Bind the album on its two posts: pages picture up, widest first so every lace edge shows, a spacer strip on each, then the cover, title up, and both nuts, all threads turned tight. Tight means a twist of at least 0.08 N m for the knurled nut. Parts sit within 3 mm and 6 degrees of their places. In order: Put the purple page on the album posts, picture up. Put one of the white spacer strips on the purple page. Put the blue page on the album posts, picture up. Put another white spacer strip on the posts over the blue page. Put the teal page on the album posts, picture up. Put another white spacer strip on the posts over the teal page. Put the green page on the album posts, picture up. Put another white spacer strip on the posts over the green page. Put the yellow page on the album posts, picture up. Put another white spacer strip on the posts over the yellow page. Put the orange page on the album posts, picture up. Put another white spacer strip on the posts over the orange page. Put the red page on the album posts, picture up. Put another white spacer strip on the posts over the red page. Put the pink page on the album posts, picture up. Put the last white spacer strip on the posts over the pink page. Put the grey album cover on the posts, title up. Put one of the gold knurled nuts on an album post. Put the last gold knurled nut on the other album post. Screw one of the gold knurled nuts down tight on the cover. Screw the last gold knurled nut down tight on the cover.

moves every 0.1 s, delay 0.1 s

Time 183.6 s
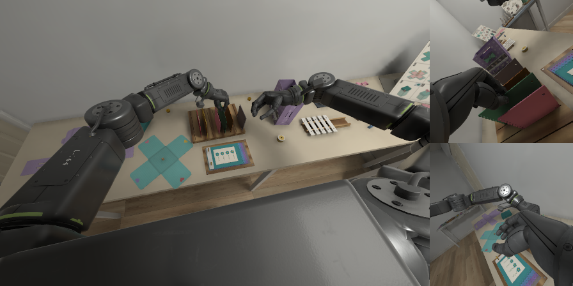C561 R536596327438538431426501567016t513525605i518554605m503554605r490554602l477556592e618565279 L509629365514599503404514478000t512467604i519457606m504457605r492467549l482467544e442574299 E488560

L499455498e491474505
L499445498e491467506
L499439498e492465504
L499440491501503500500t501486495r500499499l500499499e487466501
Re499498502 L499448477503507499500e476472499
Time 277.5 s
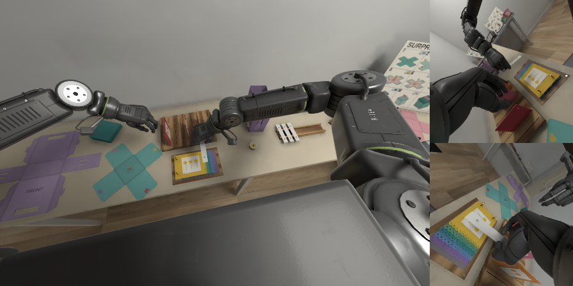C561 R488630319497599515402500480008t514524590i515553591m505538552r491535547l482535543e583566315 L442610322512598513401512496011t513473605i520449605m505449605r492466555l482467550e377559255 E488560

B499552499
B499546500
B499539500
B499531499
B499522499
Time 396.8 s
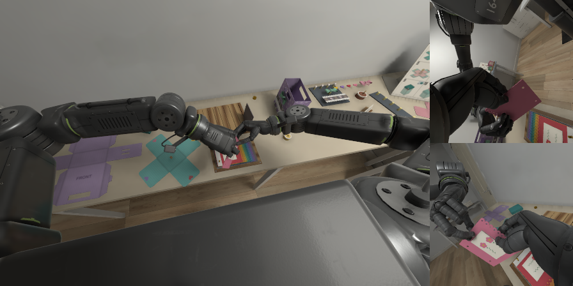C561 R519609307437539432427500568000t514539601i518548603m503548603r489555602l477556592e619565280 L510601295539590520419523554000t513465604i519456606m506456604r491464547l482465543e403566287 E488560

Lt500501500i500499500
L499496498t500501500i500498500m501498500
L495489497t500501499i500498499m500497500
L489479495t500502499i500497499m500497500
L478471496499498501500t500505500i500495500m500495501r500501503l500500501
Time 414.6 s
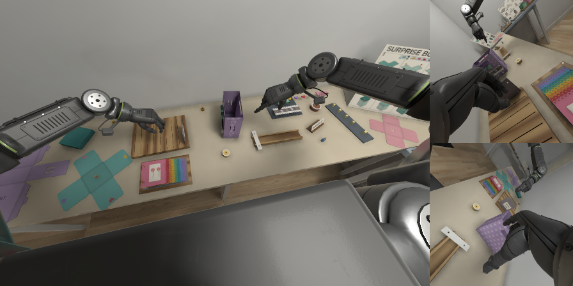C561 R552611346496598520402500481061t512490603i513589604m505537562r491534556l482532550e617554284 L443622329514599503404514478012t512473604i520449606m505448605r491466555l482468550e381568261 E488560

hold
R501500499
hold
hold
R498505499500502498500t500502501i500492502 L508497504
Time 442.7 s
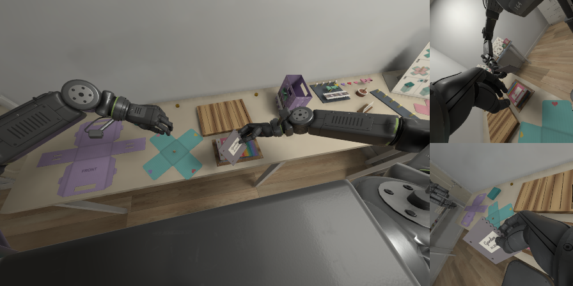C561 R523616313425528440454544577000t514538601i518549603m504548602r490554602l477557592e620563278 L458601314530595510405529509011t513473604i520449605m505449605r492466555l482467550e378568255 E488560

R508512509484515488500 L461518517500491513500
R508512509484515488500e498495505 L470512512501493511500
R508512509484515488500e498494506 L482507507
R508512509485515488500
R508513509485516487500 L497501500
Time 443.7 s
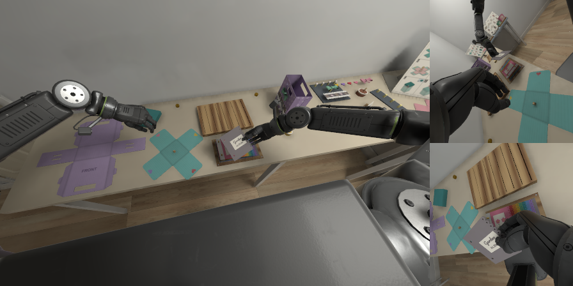C561 R529627322414534462507582557000t514538601i518549603m504548602r490554602l477557592e619560282 L441609321511598513401512497011t513473604i520449605m505449605r492466555l482467550e377566253 E488560

R508514510488518488500
R508514510488518488500
R508514510488519488500
R508515510488519489500
R507516509490517490500
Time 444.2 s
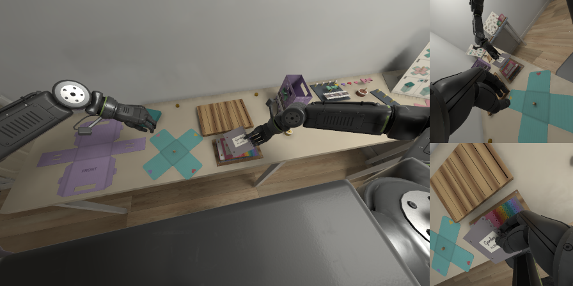C561 R533633327412543477533587537000t514538601i518549603m504548602r490554602l477557592e616561285 L441609321511598513401512497011t513473604i520449605m505449605r492466555l482467550e377566253 E488560

R506517508492514492500
R503519504495509494500
R502520502
R500515499
R500508499
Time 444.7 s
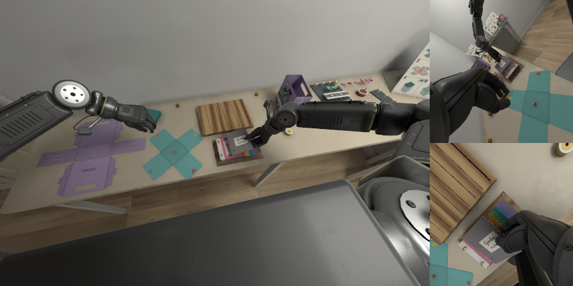C561 R535641330414550488547586520000t514538601i518549603m504548602r490554602l477557592e613562290 L441609321511598513401512497011t513473604i520449605m505449605r492466555l482467550e377566253 E488560

hold
hold
R500500499
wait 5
R500499499
L501499499
R501499499
hold
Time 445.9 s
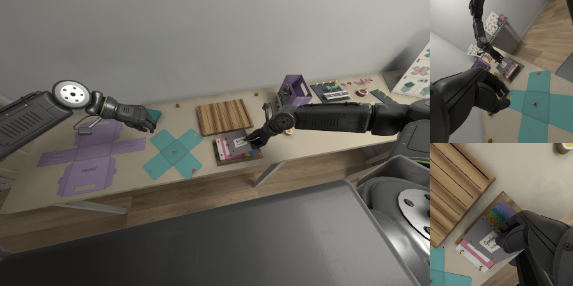C561 R535643330415550488548586520000t514538601i518549603m504548602r490554602l477557592e613563291 L441609321511598513401512497011t513473604i520449605m505449605r492466555l482467550e377566253 E488560

hold
R500499499
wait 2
R493499498498501502500
R486498496496501503500
R480498495494501503500e490501513
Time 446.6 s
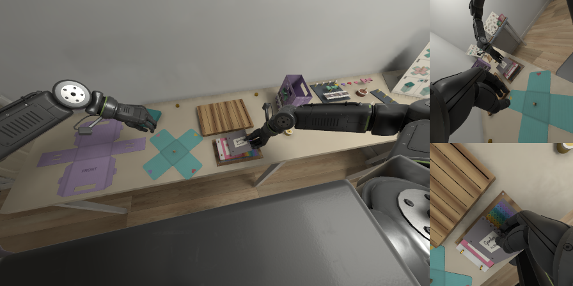C561 R534643330414550488547586519000t514538601i518549603m504548602r490554602l477557592e613563291 L442609321511598513401512497011t513473604i520449605m505449605r492466555l482467550e377566253 E488560

R478498494494501503500e490501513
R480499494e489501513
R482500495498500502500
R484500495
R486501496
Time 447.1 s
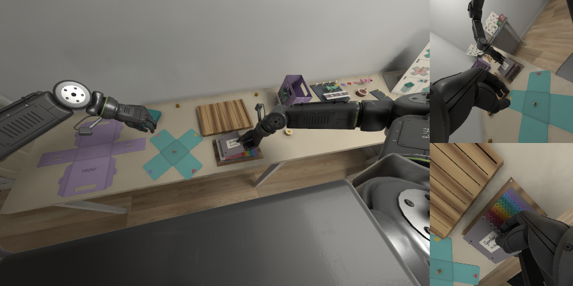C561 R526643328412546486544589513000t514538601i518549603m504548602r490554602l477557592e609564295 L442609321511598513401512497011t513473604i520449605m505449605r492466555l482467550e377566253 E488560

R490502497
R494504498
R498505499
R499505499
R501503499
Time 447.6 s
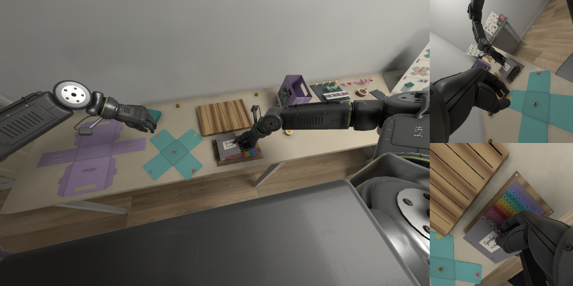C561 R522644328412545486544589513000t514538601i518549603m504548602r490554602l477557592e607565298 L442609321511598513401512497011t513473604i520449605m505449605r492466555l482467550e377566253 E488560

R501502499
R501501498
R500501498
R499501498
R498501499
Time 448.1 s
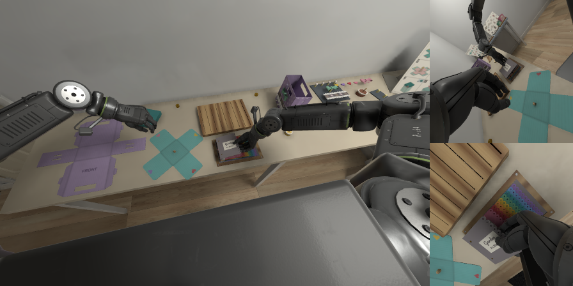C561 R522645327412545486544589513000t514538601i518549603m504548602r490554602l477557592e607566298 L442609321511598513401512497011t513473604i520449605m505449605r492466555l482467550e377566253 E488560

R499501500
R500501501
R501501500
R502501499
hold
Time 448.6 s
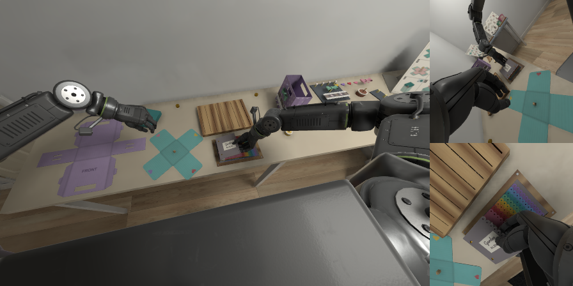C561 R522646328412545486544589513000t514538601i518549603m504548602r490554602l477557592e606566298 L442609321511598513401512497011t513473604i520449605m505449605r492466555l482467550e377566253 E488560

R500501499
hold
hold
hold
hold
hold
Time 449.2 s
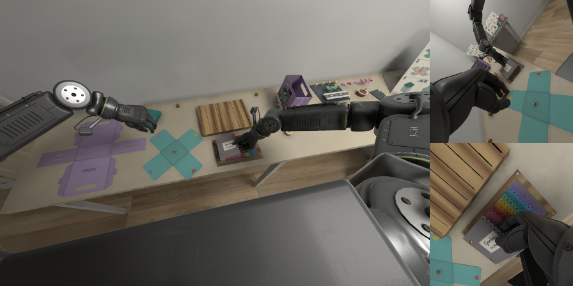C561 R522647328412545486544589513000t514538601i518549603m504548602r490554602l477557592e606566298 L442609321511598513401512497011t513473604i520449605m505449605r492466555l482467550e377566253 E488560

hold
hold
R500499498500500497500t500507497i500497499m500497499 L499502499500496500500t499507500i500494500m500493500
R500499498501500495500t501500500i500499500m500499500 L497505499499492500500t499512500i500488500m500488500
R499498498501500493500t500499500i500501500m500501500r500501500l500501500 L495510500498486500500t500517500i500483500m500483500
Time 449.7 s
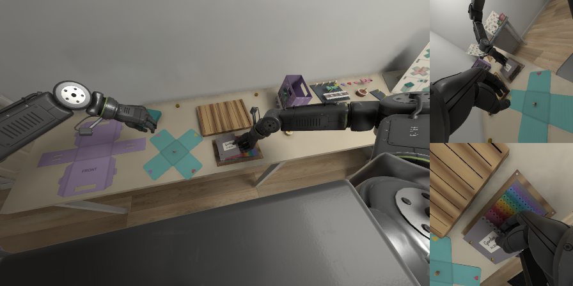C561 R522647328413547486545588513000t514538601i519549603m504549603r490554602l477557592e606566298 L441610321511598513401512495017t513475604i520446605m505446605r492466555l482467550e377566253 E488560

R500497499502500491500t500499500i500502500m500502500r500502500l500502500 L493513500498482500500t500518500i500482500m500482500
R500496500502500490500t499499500i500503500m500503500r500503500l500503500 L492515500498479499500t500514500i500486500m500486500
R502494500502500489500t499498500i500503500m500503500r500504500l500504500 L491516500498477499500i500492500
R506492500502500487500t499486501i500510501m500510501r500508500l500508500 L492516500498477499500
R510491501502500486500t499478503i500516502m500515502r500510500l500513500 L491516501498476500500
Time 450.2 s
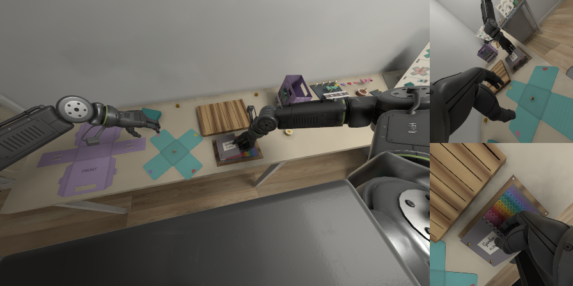C561 R523646328420558487556581515005t514535602i519553604m504552603r490558602l477560592e604565300 L438616322508599512406512468059t512496604i520425605m505425605r492466555l482467550e375567248 E488560

R513489501502500486500t499474502i499521501m500518502r500516500l500516499e496487506 L492517501497476500500
R515487502502500487500t499478501i499517500m500517501l500513498 L491517501497476500500
R514480501502500491500i499509500r500509500l500506499 L491517500497476500500
R511474501501499495500m500505500 L491517500498476500500
R509473503502494499500t500497500l500499501 L491517500498476500500e499500496
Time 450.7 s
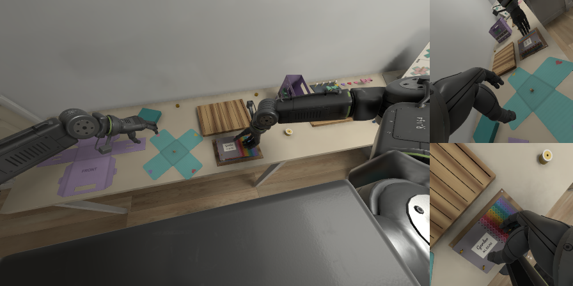C561 R529640329431571489569570517058t512505604i518576605m504575605r490575603l476578590e604560302 L434623323504599510423510438060t512497604i520424605m505424605r492466555l482467550e374567244 E488560

R508476506503488501500 L492517500498476500500
R507482509505482502500 L492517501498476499500
R507485510507479503500 L492517501497476499500
R507488511508477503500 L491517502498476499500
R507488511510477503500 L491516501498476500500
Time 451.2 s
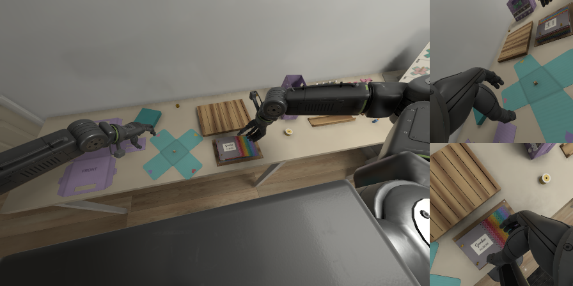C561 R532632331433571479563569535060t512503604i518576605m504575605r490576603l476577591e607556298 L430630323502600507448507415060t512497604i520424605m505424605r492466555l482467550e374568242 E488560

R506488511511478502500 L491516501498476500500
R506489510513479500500 L491516501498476500500
R505490510514479499500 L490517501498476500500
R505490510515480498500 L491517501498476500500
R505490510516481497500 L491517501497476500500
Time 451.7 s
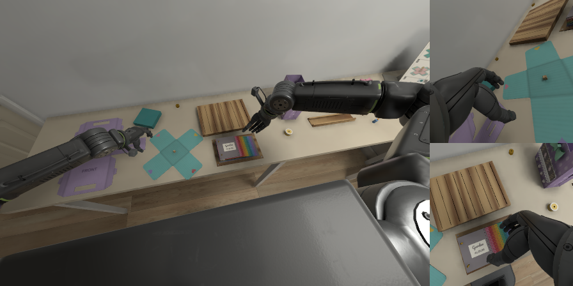C561 R534628336440575471547562563060t512503604i518576605m504575605r490576603l476577591e610555295 L426637324500600505480504402060t512497604i520424605m505424605r492466555l482467550e375574243 E488560

R504491509516482496500e504496496 L491517501497476500500
R504491509517483495500e502495497 L491516501498477500500
R503492508517483494500 L492514501498480500500
R503492508518484493500 L494511501499484500500
R503492507518484492500 L495508500499488500500
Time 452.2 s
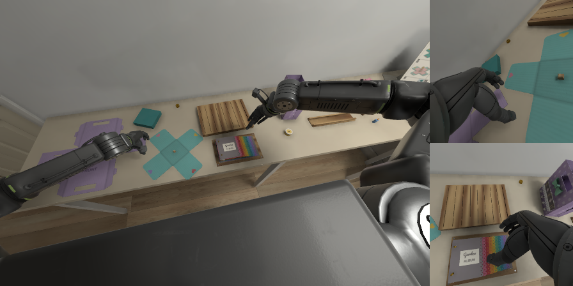C561 R536624340453585476531541586060t512503604i518576605m504575605r490576603l476577591e612554293 L423644325500600501512501401060t512497604i520424605m505424605r492466555l482467550e378579245 E488560

R503493507518485491500
R503493507517485490500
R503493507517485489500
R502493506517485489500
R502493506517486488500
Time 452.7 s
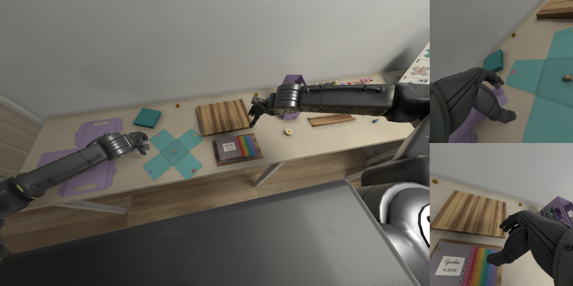C561 R538622344469595490514515598060t512503604i518576605m504575605r490576603l476577591e613554292 L422646325500600500520500402060t512497604i520424605m505424605r492466555l482467550e379581246 E488560

R502494505517486488500
R502494505517486488500
R502495505516486488500
R502495504515487488500
R502495504513488489500
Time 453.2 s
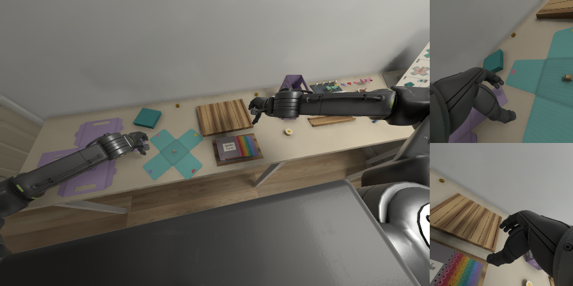C561 R540620347486599508494491599060t512503604i518576605m504575605r490576603l476577591e613554291 L422646325500600500519500402060t512497604i520424605m505424605r492466555l482467550e379581246 E488560

R502496503511491491500
R501496502508493493500
hold
R500498500502498498500
hold
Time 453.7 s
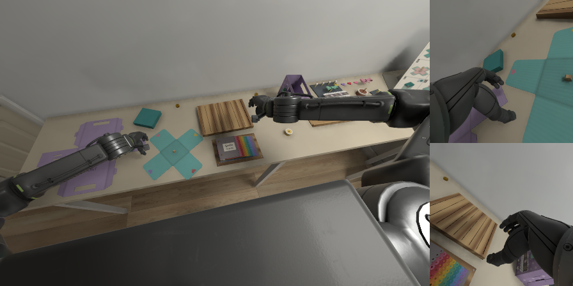C561 R540619349495598520481480596060t512503604i518576605m504575605r490576603l476577591e613555291 L422646325500600500519500402060t512497604i520424605m505424605r492466555l482467550e379581246 E488560

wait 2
Lt501501500i500499500m500501500
Lt500504501i498496501m500511497
Lt500508500i496491500m499529485
Lt500511499i495489498m500534469
Lt500510499i494491498m500527462
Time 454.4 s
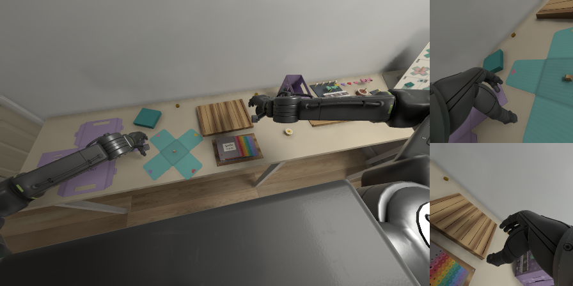C561 R540618349496598520481480596060t512503604i518576605m504575605r490576603l476577591e613555291 L422646325500600500519500402059t512502605i517418606m504444597r492466555l482467550e379581246 E488560

Lm501512472
hold
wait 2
Lm500500499
Rt500499500i499501500m500498500
Rt500495500i498505500m500486494r500490498l501497501
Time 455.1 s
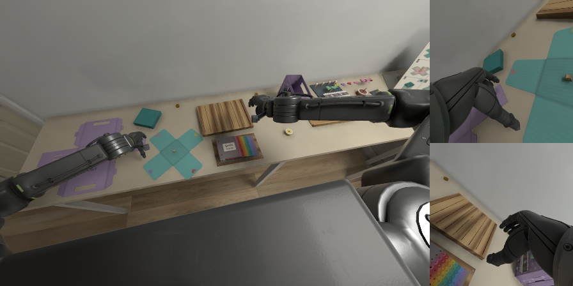C561 R540618349496598520481480596060t512503604i518576605m504575605r490576603l476577591e613555291 L422646325500600500519500402061t512510603i512411604m505463563r492466555l482467550e379581246 E488560

Rt501490500i497510499m500466478r500471488l503477501
Rt500488499i496511498m501465464r501460468l506458486
Ri498508499m500477468r502469458l505460467
Rt500495499m500494480r501485469l502479460
Ri499501500m501499491
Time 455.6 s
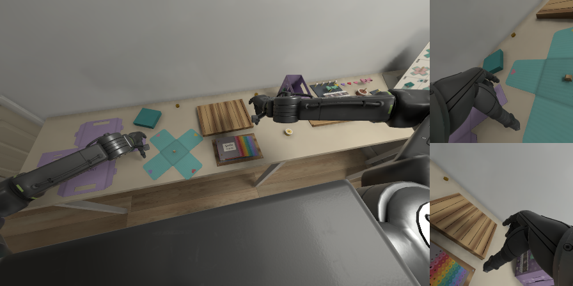C561 R540618349496598520481480596060t512491603i514588604m504537569r491534566l482532570e613555291 L422646325500600500519500402061t512510603i512411604m505463562r492466555l482467550e379581246 E488560

Ri499500500m501499495r500500497l500501490
Rr501500498
Rl501500498 B500499500
Rr500500498 B503492500
R501500499r500501497 B508479500
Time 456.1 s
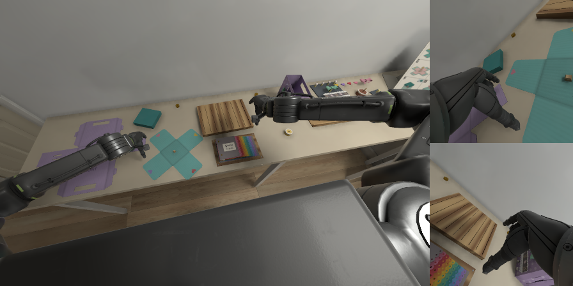C561 R540618349496598520481480596061t513489603i513589604m506536563r492533558l482532552e613555291 L422646325500600500519500402061t512510603i512411604m505463562r492466555l482467550e379581246 E488560

Rr500500498l500500499 B513465500
B516454500
Rr500500499 B519447500
B519445500
B518449500
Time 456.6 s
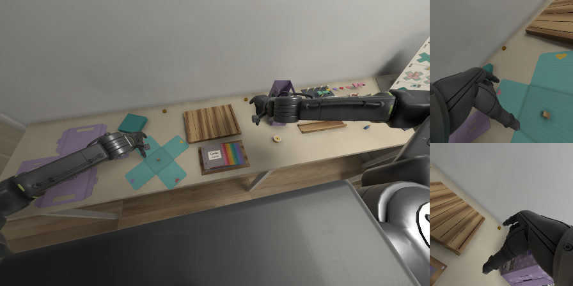C561 R541619350496598520481480596061t513489603i513589604m506536563r492533556l482532550e611555289 L422646325500600500519500402061t512510603i512411604m505463562r492466555l482467550e376582244 E488560

B515457500
B511469500
B506484500
hold
hold
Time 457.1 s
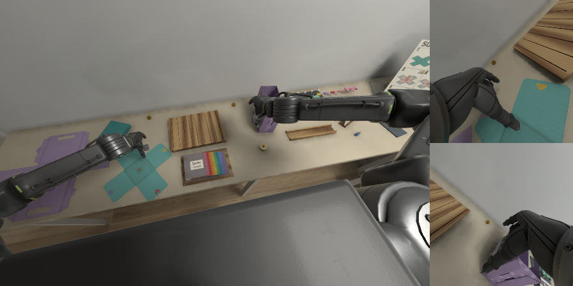C561 R539619349495598520481480596061t513489603i513589604m506536563r492534555l482532550e611555290 L421646324500600500519500402061t512510603i512411604m505463562r492466555l482467550e376581244 E488560

hold
hold
hold
hold
hold
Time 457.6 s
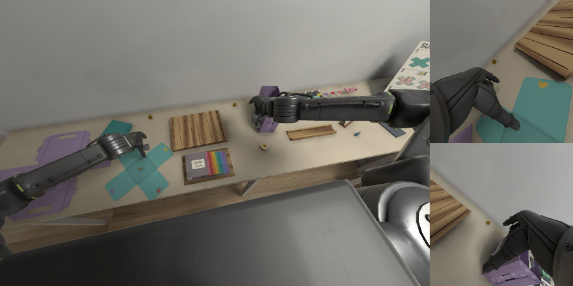C561 R540619349496598520481480596061t513489603i513589604m506536563r492534555l482532550e613555291 L422646325500600500519500402061t512510603i512411604m505463562r492466555l482467550e378581246 E488560

hold
hold
hold
hold
hold
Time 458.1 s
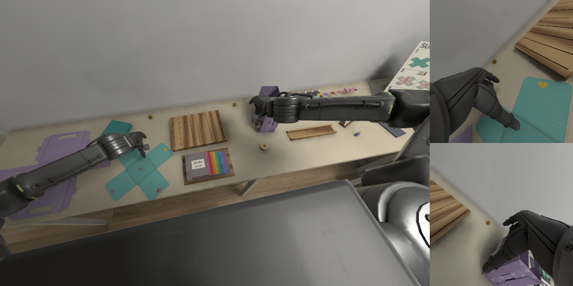C561 R541619349496598520481480596061t513489603i513589604m506536563r492534555l482532550e613555291 L422646325500600500519500402061t512510603i512411604m505463562r492466555l482467550e379581246 E488560

R500500500t500501500 L500499501t500498501i500503501
R498503506498502498500t500506501i500494501 L498499508t500489502i500511502
R496508515495504495500t500511501i500489501 L496498518t500484501i500516501
R492514528491507491500t500515501i500489501 L493495532t500489501i500514501
R490520540489509489500t500514500i500488500 L491493543i500511500
